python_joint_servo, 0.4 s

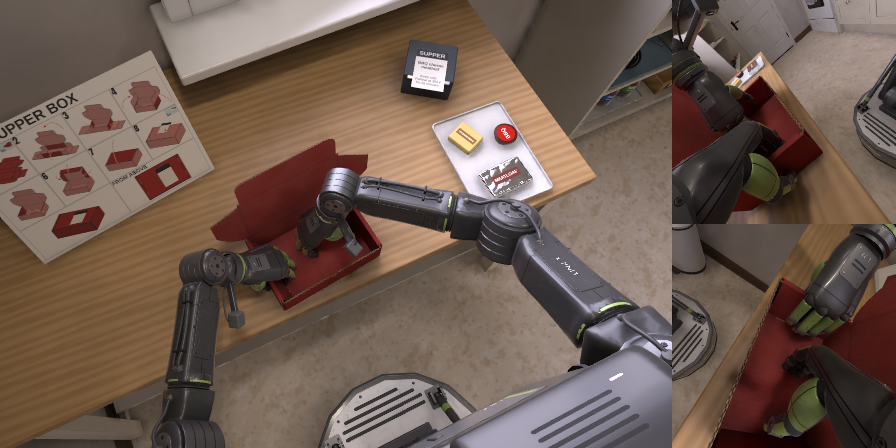R joints 60 6 -74 59 66 -73 -33, 506 0 813, -6 -38 -92, 13 91 -39, 73, tips 15 3 124, 21 91 125, 4 91 125, -12 91 122, -27 93 108. L joints 39 31 -45 74 82 -74 -69, 480 145 804, -1 -1 -100, 1 100 -1, 22, tips 17 -30 123, 22 -68 125, 4 -67 124, -13 -66 121, -28 -68 109. Torso joints 464. Base. Camera 148 166 1885, 34 -17 -92, -42 -91 1
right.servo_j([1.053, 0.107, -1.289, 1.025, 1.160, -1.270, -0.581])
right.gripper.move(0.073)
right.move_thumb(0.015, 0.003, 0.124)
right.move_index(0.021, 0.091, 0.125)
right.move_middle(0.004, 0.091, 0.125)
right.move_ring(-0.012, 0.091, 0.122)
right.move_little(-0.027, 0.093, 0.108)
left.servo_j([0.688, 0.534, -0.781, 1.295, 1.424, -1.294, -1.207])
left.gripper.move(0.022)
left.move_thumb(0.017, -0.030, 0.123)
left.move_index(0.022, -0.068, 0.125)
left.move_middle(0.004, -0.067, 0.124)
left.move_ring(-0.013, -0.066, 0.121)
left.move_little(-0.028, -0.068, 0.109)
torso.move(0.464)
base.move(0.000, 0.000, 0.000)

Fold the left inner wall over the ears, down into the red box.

right.servo_j([1.046, 0.086, -1.312, 0.986, 1.142, -1.270, -0.580])
right.gripper.move(0.084)
right.move_thumb(0.015, 0.004, 0.124)
right.move_index(0.021, 0.113, 0.120)
right.move_middle(0.003, 0.091, 0.125)
right.move_ring(-0.012, 0.092, 0.122)
left.servo_j([0.690, 0.535, -0.764, 1.260, 1.451, -1.296, -1.256])
left.gripper.move(0.005)
left.move_thumb(0.017, -0.053, 0.115)
left.move_index(0.020, -0.050, 0.120)
left.move_middle(0.004, -0.059, 0.122)
left.move_ring(-0.013, -0.062, 0.121)
left.move_little(-0.028, -0.064, 0.109)
